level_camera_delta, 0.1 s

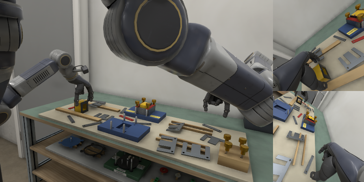R 337 237 699, 0 100 0, -59 0 81, 46, tips 15 5 124, 15 89 125, 6 44 74, -10 40 66, -21 39 60. L -247 260 837, 0 100 0, -42 0 -91, 76, tips 15 -1 124, 24 -92 125, 6 -93 125, -10 -40 66, -21 -39 60. Base. Camera 329, 1 23 97, 100 -4 0

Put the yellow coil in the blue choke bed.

R500500500500500500501t500500500i500500500m500500500r500500500l501500500 L501508500500500500499t500500500i500500500m500500500r500500499l500500499 B500500500
